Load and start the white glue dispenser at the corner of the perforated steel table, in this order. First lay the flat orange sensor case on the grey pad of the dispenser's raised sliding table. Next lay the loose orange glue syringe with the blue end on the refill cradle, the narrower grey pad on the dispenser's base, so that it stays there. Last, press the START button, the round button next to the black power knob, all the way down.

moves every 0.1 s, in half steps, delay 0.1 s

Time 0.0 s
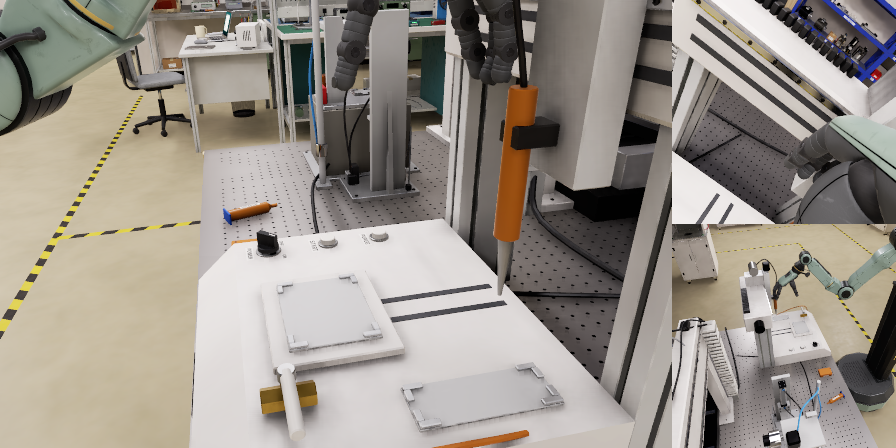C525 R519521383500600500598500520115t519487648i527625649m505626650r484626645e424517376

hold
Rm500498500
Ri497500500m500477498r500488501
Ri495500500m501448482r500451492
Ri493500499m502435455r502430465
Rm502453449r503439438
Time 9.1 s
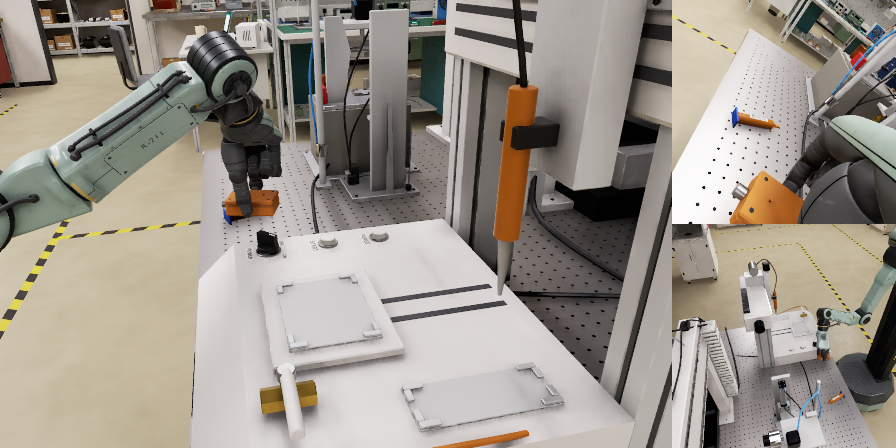C525 R463583457501600500511499599028t520524648i519587650m508555576r487552568e392559394

R527446415498546500500
R528458408498546500500
R531474402498548500500
R532486398498548500500
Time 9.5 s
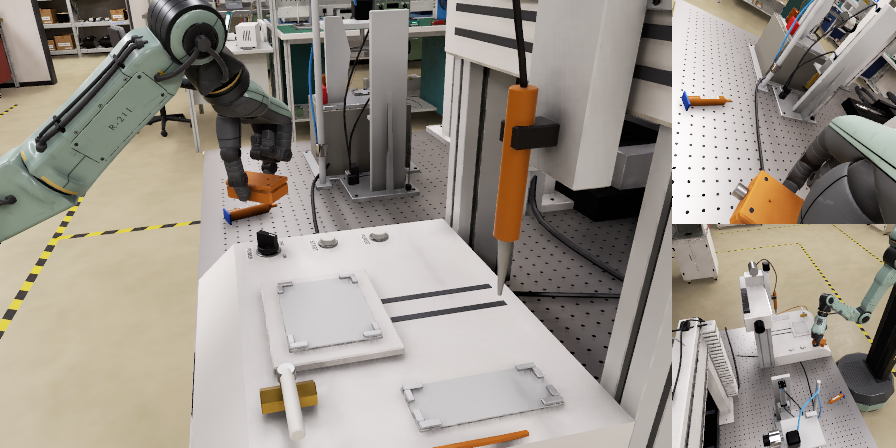C525 R469568437501600500548500588028t520524648i519587650m508555576r487552568e391560389

R530494398498546500500
R530498398500544500500
R532500398500544500500
R532502398498544500500
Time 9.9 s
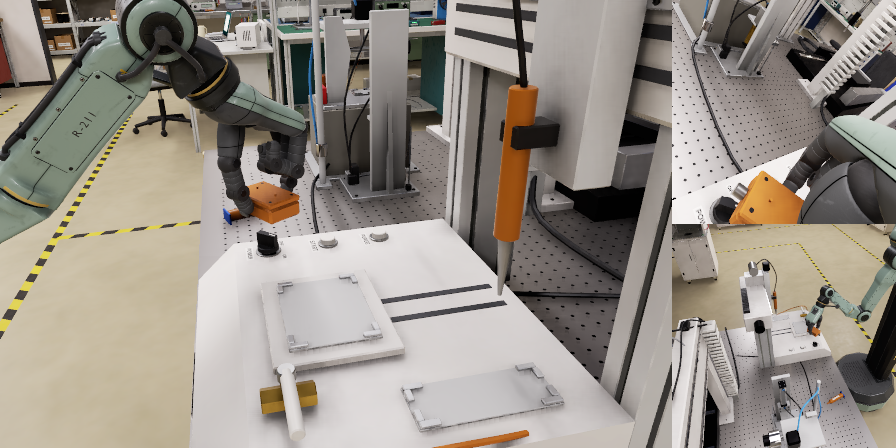C525 R475566418500600500573500569028t520524648i519587650m508555576r487552568e388561384

R529506402498542500500
R526508409498538500500
R524506421498534500500
R520504434498528500500
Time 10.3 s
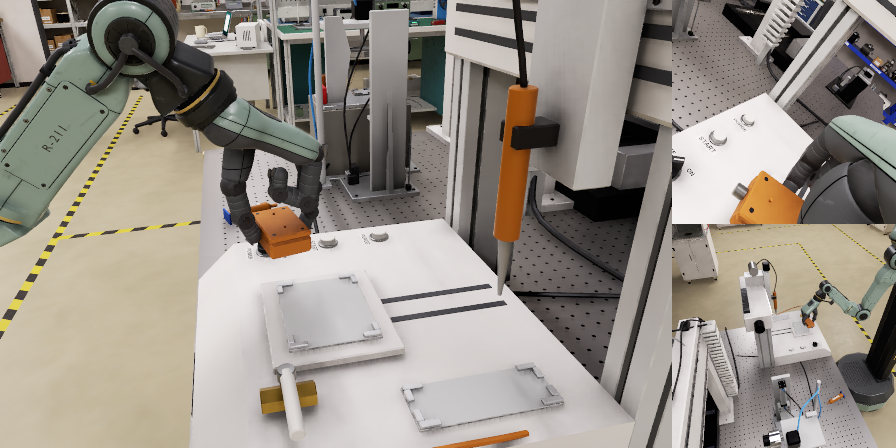C525 R482567394500600501592500539028t520524648i519587650m508555576r487552568e388561380

R516504447498522500500
R512504460498518498500t500518497i503481496
R506502477
hold
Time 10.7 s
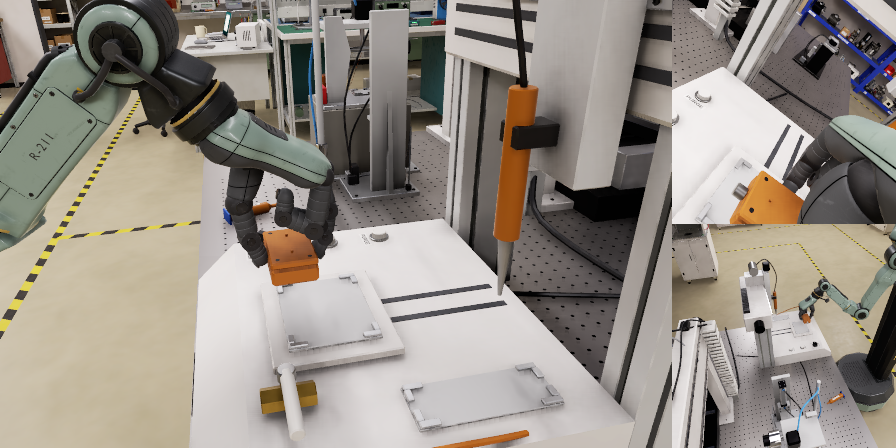C525 R486568381500600501598500522028t519524648i519587650m508555576r487552568e388561377

hold
hold
R517512507500502500500
R533526513
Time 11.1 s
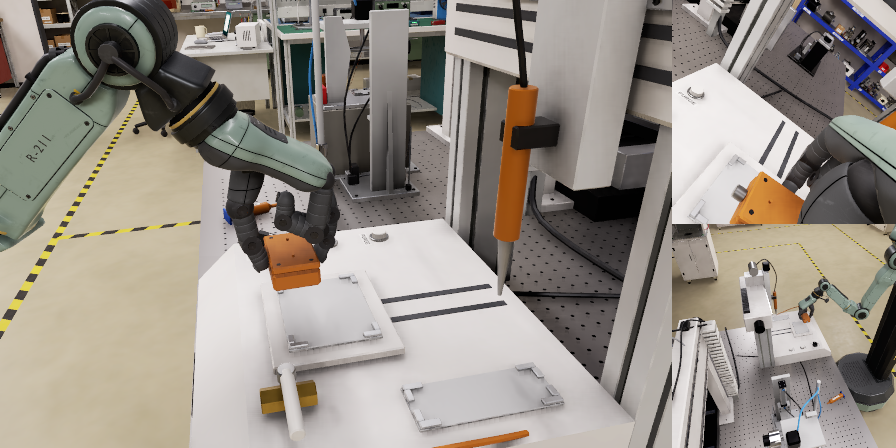C525 R486568380500600500598500521028t519524648i520587650m508555576r487552568e388561377

R539536516500502500500
R537540514
R522540509
R507538503
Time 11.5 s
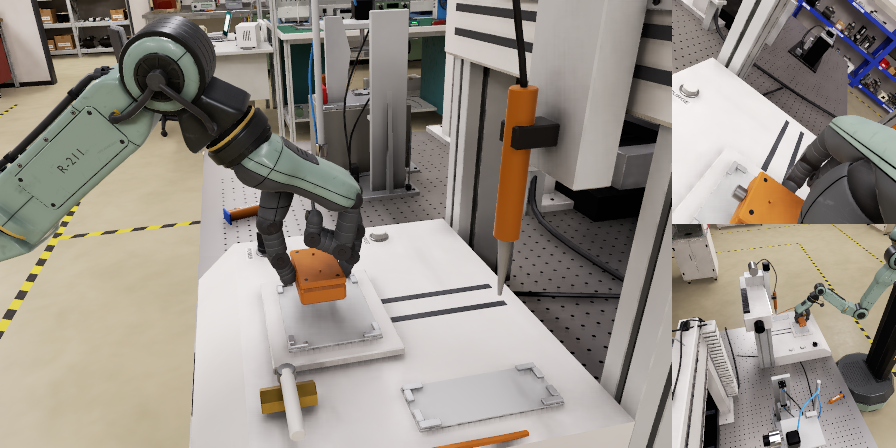C525 R494575383500600500598500519028t518524648i520587650m508555576r487552568e391560378

R500532500
R500522500t501514498i502486498
R500514500t500505499i500495499
Rt500499500i500501500
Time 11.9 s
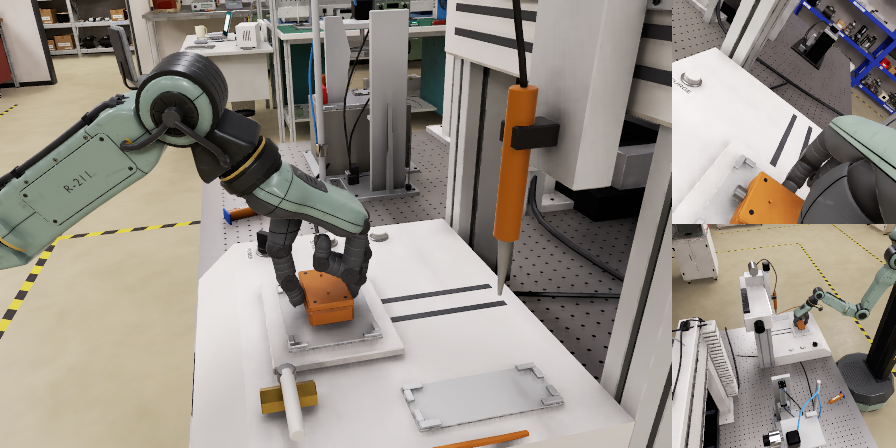C525 R495582384500600500598500519028t518524648i520587650m508555576r487552568e388561379

hold
Rt500499500i500501500
hold
Rt500497500i500503500
Rt500494500i500507500m500499504r500499503
Rt501495500m500498508r500499506
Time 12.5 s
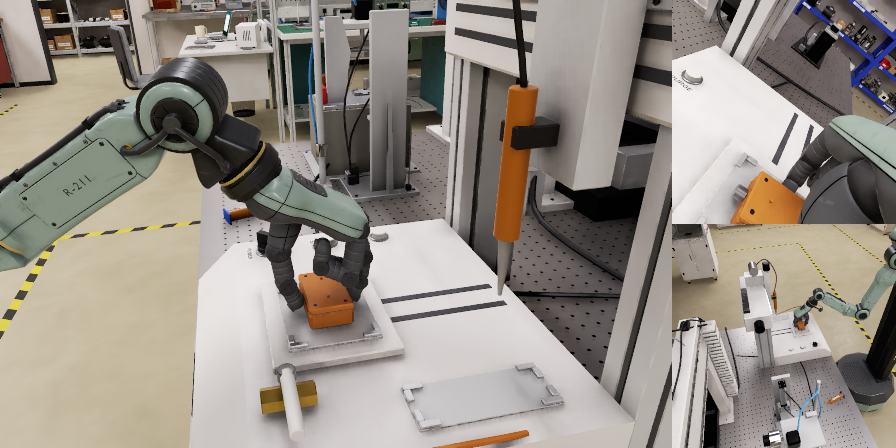C525 R495583384500600500598500519032t518521648i520589650m508555576r487552568e388561379

Ri500504500m500498509r500499506
Ri500501500m500499508r500499506
Rm500500506r500498505
Rr500498505
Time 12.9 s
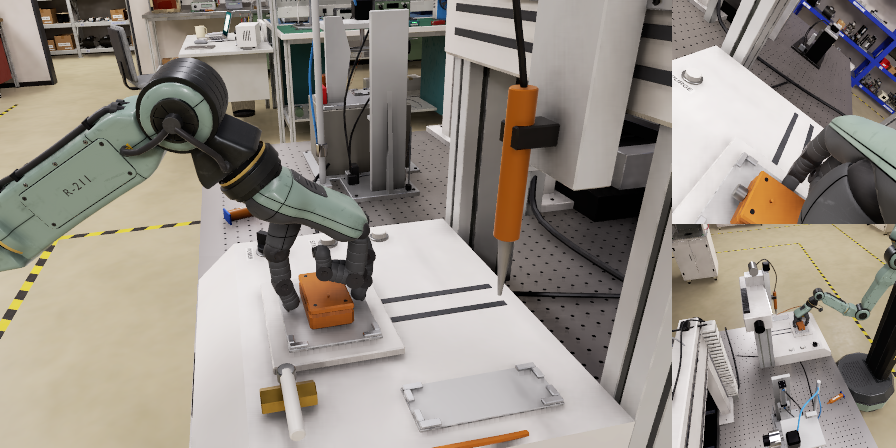C525 R495583384500600500598500519039t519516648i520596650m508552586r487550574e388561379

hold
Rt500501500
hold
hold
R500476500
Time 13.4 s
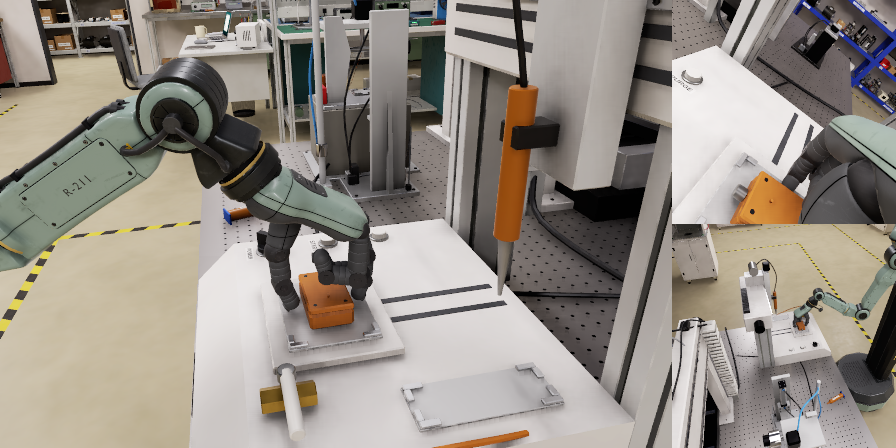C525 R495583384500600500598500519039t519516648i520596650m508552589r487548579e388561379

R499454504500502500500t500502500i500498500
R490448524502508502500t500505500i500495500
R482452550504514501500
R474466575506518501500t500504500i500495500
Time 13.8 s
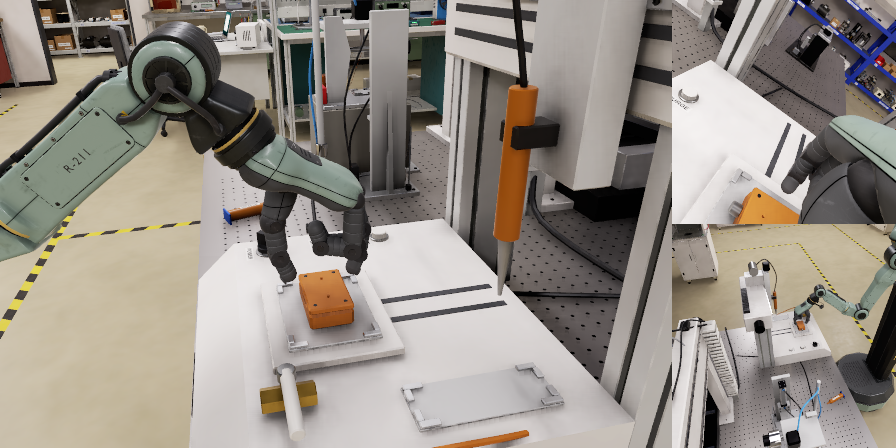C525 R493574387500600501599500515034t519519648i520593650m508552589r487548579e390560379

R466482591508522501500t500503500i500496500
R463492597508526501500t500503500
R463498597508526501500t500501500i500498500
R463500597508526499500t501508499i501492499m500500498r500500498
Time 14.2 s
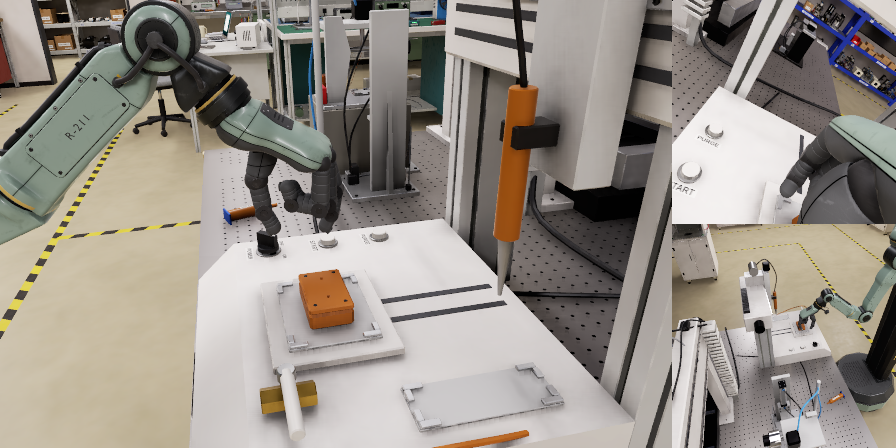C525 R487570405501600506600499499029t519523648i520589650m508552589r487548579e386561385

R461504598510526498500t500501500i500499500m500500501r500500501
R459506598510526498500t500505499i500495499m500501500r499500500
R461508596510524498500t500497501i499503501m500500502r500500501
R459512596510524498500
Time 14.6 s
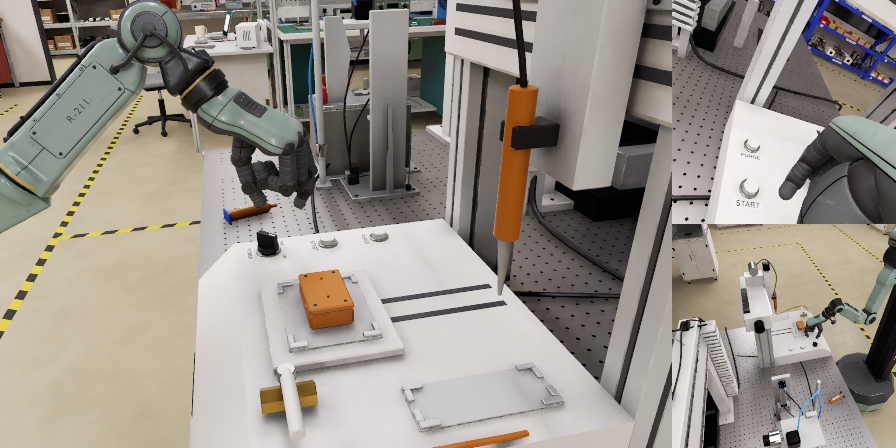C525 R477571429505599513597498477022t520527648i520584649m508553589r486548579e381562391

R459516594508526499500m500500501
R457518594508526499500i500501500
R457520594510526498500
R456520592510526498500
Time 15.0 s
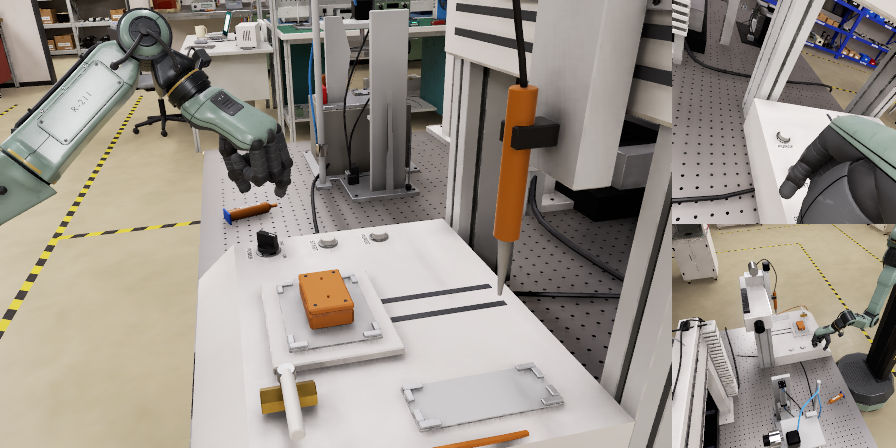C525 R469574448509598517592498460027t520524649i520587650m508552590r487549579e379562397

R454522591508526497500
R454524593508526497500
R454524593508526497500
R454522593508526497500
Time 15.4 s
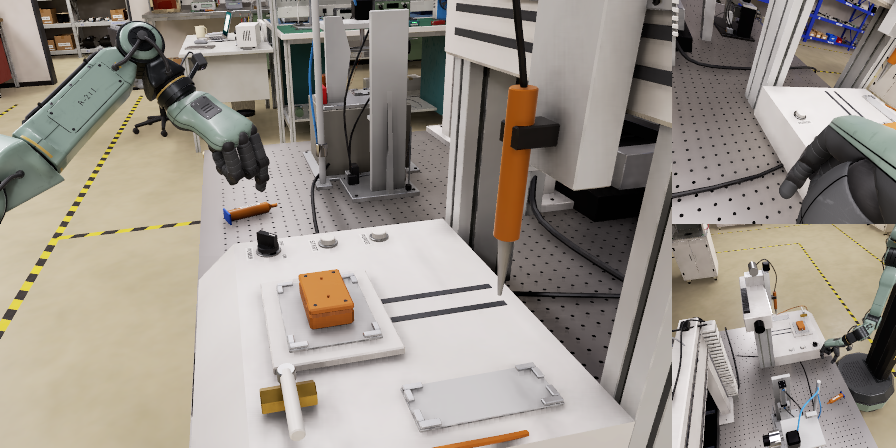C525 R458579471517597520580499440027t520524649i520588650m508553590r487549579e378560407

R454524591508526497500
R452524591507524495500
R452524591507524495500
R455524586507524495500
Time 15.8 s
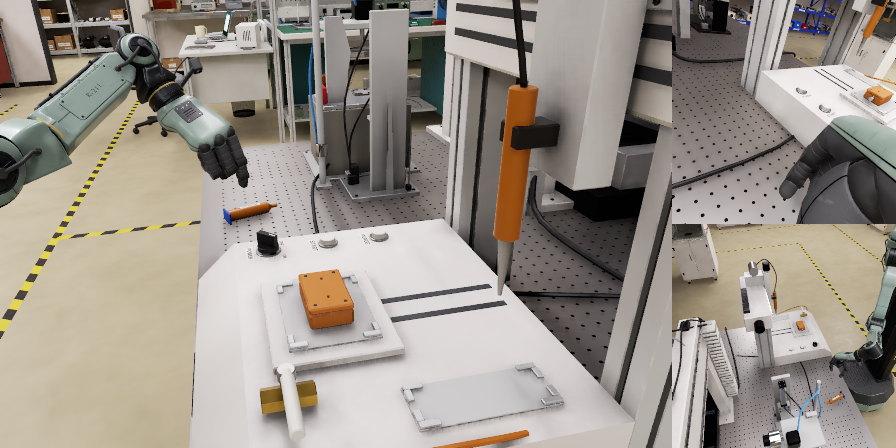C525 R448585491525595521567499425027t520524649i520588650m508553590r487549579e378555421

R460522579505524495500
R465518569506520497500
R469514560506516497500
R475512547504512497500
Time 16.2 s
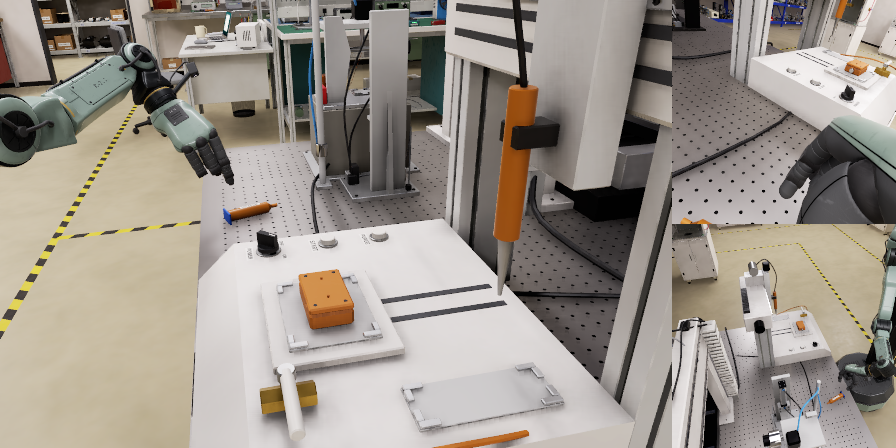C525 R439589508532593519553499415027t520524649i520588650m508553590r487549579e377546437

R481510535502510500500
R489506520
hold
R502500498502500500500
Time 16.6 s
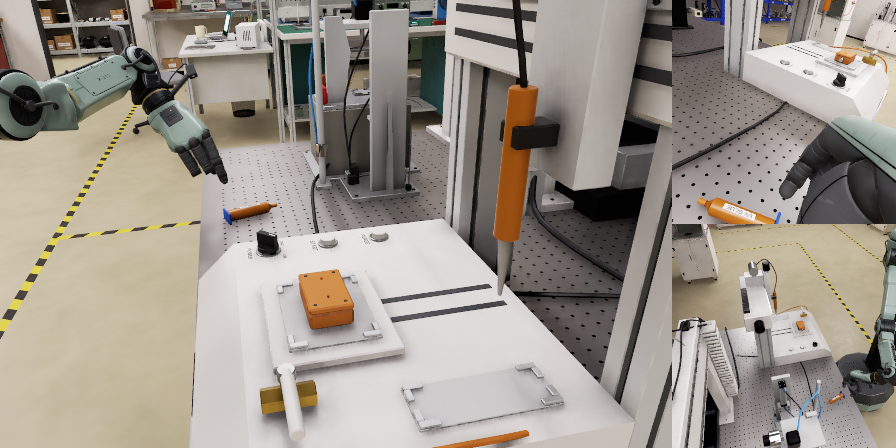C525 R436591515534592518547499412027t520524649i520588650m508553590r487549579e377539446

hold
hold
R516510499
R534522498
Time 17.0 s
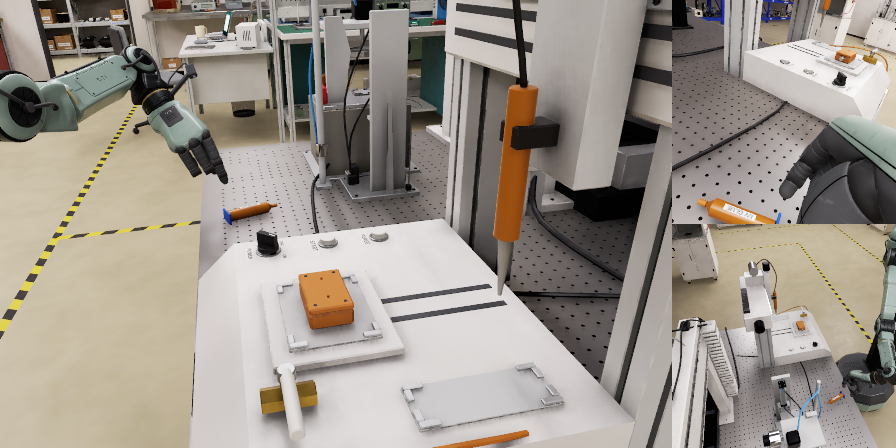C525 R436591514535592519547500412027t520524649i520588650m508553590r487549579e377540446

R546532497
R548542498
R538548498
R520552499t500503500i500497500
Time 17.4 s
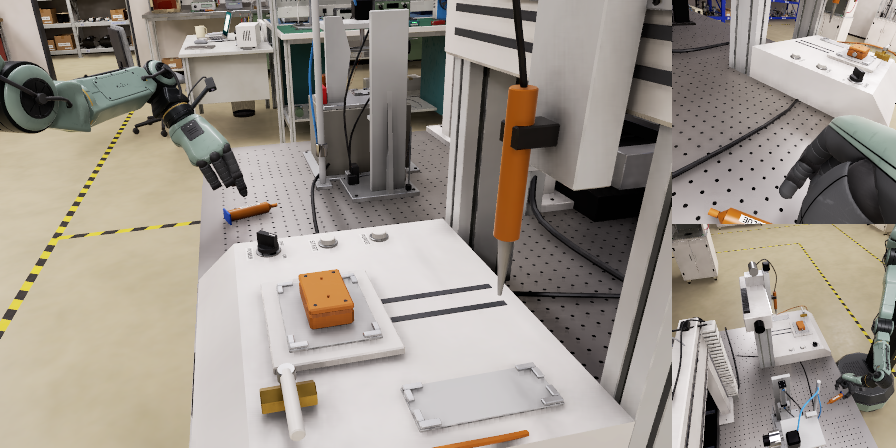C525 R447600514535592518547500412027t520524649i520588650m508553590r487549579e381537448

R508550499t500506500i500494500
R502542500t500506500
R500532500t500506500i501494500
R500524500t500503499i501496499m500500499
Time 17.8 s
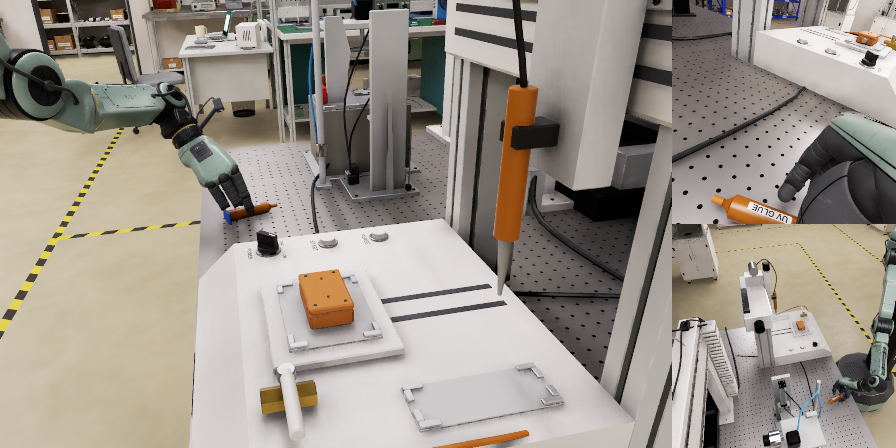C525 R448609514535592518547500412020t520529649i520583650m508553590r487549579e384533451

Rt500507498i501492498m500500497r500500498
R500502500t499500500i500499500m499500500r500500501
Rt500504500i500496500m500500499r500500499
R500500500t501507499i501493499m500500497r500500497
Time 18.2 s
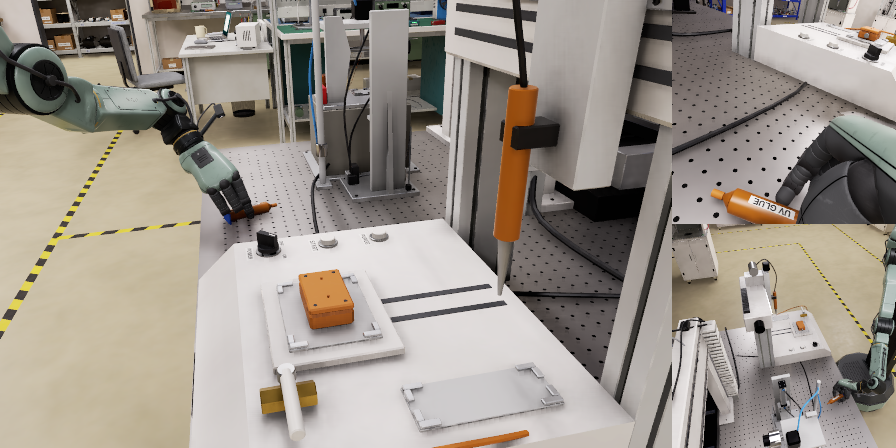C525 R448612514535592519547500412012t520534648i521578650m508552588r487548579e384531452

Rt501512497i501488497
Rm500500496r500500496
Rt500511497i501489497m500500496r500500497
Rm500500496r500500497
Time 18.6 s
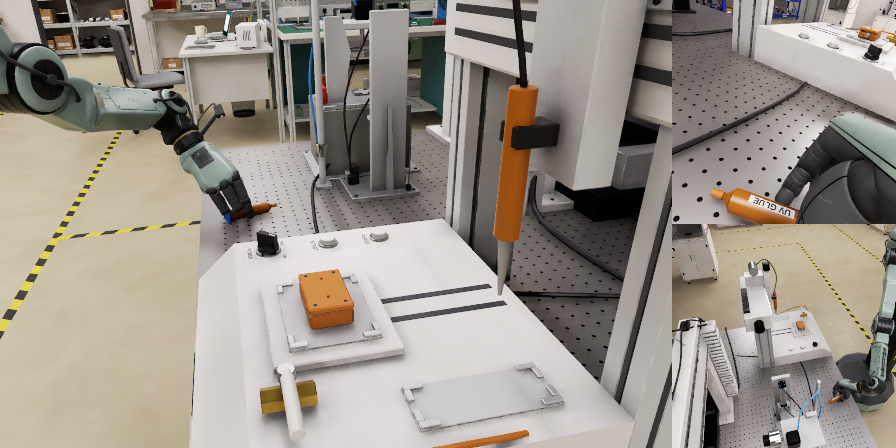C525 R448613514535592519547500412008t520537648i521575649m508553584r487549575e384531452

R500496500m500500496r500501497
R500490500t501510498m500500496r500501497
R500482500
R500474500m500500497r500501497
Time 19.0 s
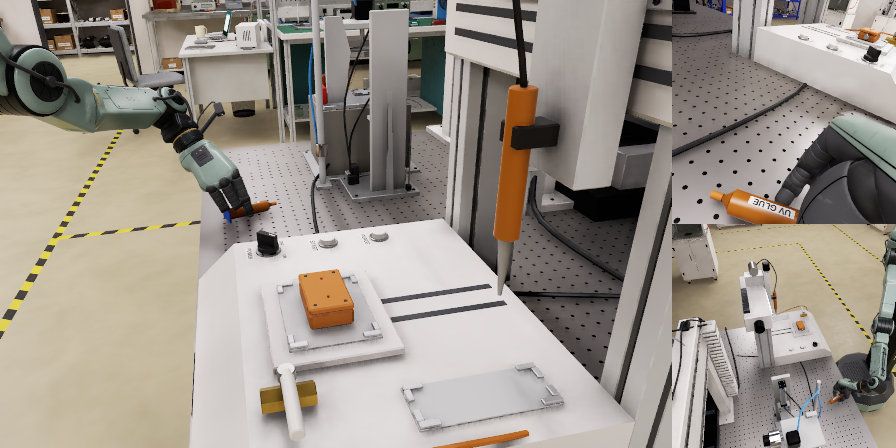C525 R448612514535592519547500412008t519536648i521575649m508553580r487549571e384532452

R500468498
R500466498t502511497m500501498r500501498
R500476500r500501498
hold
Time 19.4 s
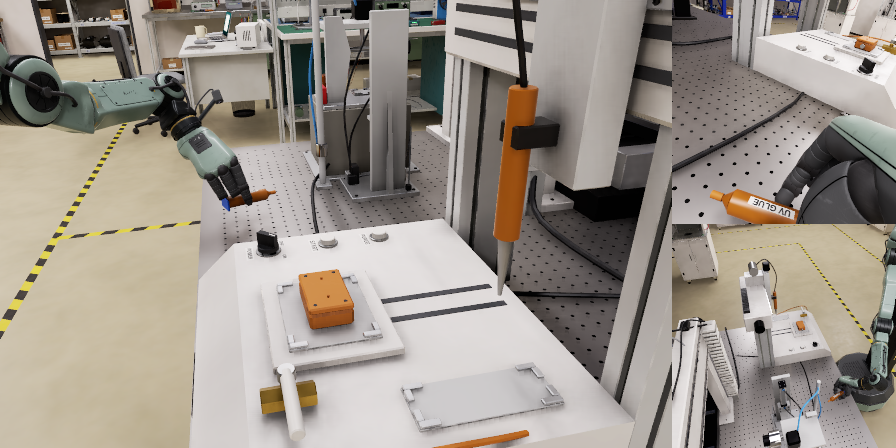C525 R448604514535592519547500412008t519536648i521575649m508553577r487551568e383535449

hold
R505482491
R509464478500502500500
R521460454500504500500
